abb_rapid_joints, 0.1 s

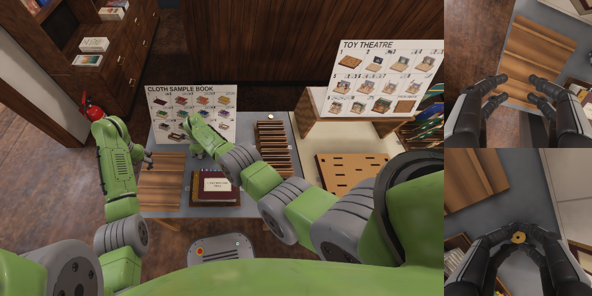R joints -24 28 27 16 155 85 -149, 555 17 814, 0 0 -100, 86 -52 0, 0, tips 19 -3 145, 18 5 145, -18 3 145, -18 -4 145. L joints 9 -21 68 56 133 129 -137, 473 262 948, 1 0 -100, 15 -99 0, 34, tips 18 25 147, 18 -25 147, -18 -25 147, -18 25 146. Torso joints 821. Base. Head -10 60. Camera 99 -10 1651, 49 -9 -87, -17 -98 0
T_ROB_R: MoveAbsJ [-24.4,28.4,27.2,16.5,155.2,85.2,-149.2], vmax, fine, tool0;
T_ROB_R: g_MoveTo 0.0;
T_ROB_R: Set_thumb [19.0,-3.0,145.3];
T_ROB_R: Set_index [18.4,5.1,145.3];
T_ROB_R: Set_middle [-18.4,3.3,145.0];
T_ROB_R: Set_ring [-18.4,-3.5,144.9];
T_ROB_L: MoveAbsJ [9.2,-20.8,68.3,56.2,133.3,129.4,-137.4], vmax, fine, tool0;
T_ROB_L: g_MoveTo 33.8;
T_ROB_L: Set_thumb [18.3,24.9,146.8];
T_ROB_L: Set_index [18.4,-24.9,146.7];
T_ROB_L: Set_middle [-18.4,-24.7,146.6];
T_ROB_L: Set_ring [-18.4,25.2,146.5];
Set_torso [821.4];
Set_base [0.0,0.0,0.0];
Set_head [-10.0,59.9];

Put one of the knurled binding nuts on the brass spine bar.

T_ROB_R: MoveAbsJ [-24.4,27.9,28.1,16.5,154.9,85.9,-149.4], vmax, fine, tool0;
T_ROB_R: Set_thumb [18.0,10.7,138.1];
T_ROB_R: Set_index [18.4,-16.6,132.8];
T_ROB_R: Set_middle [-18.4,-16.2,133.9];
T_ROB_R: Set_ring [-18.4,15.9,134.0];
T_ROB_L: g_MoveTo 34.3;
T_ROB_L: Set_thumb [18.3,25.0,147.0];
T_ROB_L: Set_index [18.4,-25.3,146.9];
T_ROB_L: Set_middle [-18.4,-25.1,146.7];
T_ROB_L: Set_ring [-18.4,25.0,146.9];
Set_base [0.0,0.1,0.0];
